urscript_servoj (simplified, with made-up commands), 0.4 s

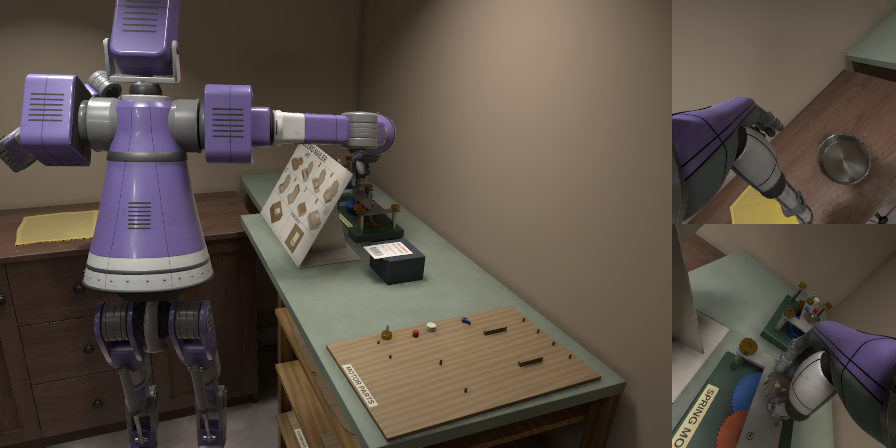R joints 85 82 -88 68 118 -41 -39, 456 -566 125, 2 0 -100, 98 18 2, 33, tips 15 21 124, 24 69 126, 6 70 126, -10 43 56. L joints 68 42 -40 117 44 -99 47, 496 175 245, 0 0 -100, -100 0 0, 96, tips 15 12 123, 21 -106 124, 4 -106 125, -13 -107 122. Torso joints 514. Base. Camera -1258 -285 725, 91 -11 -39, -10 -99 4
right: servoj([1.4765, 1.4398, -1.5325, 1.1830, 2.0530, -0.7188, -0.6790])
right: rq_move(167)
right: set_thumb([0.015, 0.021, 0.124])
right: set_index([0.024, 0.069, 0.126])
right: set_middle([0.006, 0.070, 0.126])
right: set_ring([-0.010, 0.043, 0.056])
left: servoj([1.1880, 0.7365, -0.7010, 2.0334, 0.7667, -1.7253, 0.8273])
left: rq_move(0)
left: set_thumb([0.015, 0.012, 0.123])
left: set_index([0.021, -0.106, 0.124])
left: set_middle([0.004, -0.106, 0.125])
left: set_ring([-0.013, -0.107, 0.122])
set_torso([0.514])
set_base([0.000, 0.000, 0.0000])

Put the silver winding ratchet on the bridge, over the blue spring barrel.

right: servoj([1.4455, 1.4433, -1.5389, 1.1960, 2.0718, -0.6638, -0.7010])
right: rq_move(206)
right: set_thumb([0.016, 0.036, 0.121])
right: set_index([0.023, 0.061, 0.124])
right: set_middle([0.006, 0.064, 0.124])
set_base([0.000, 0.000, -0.0001])
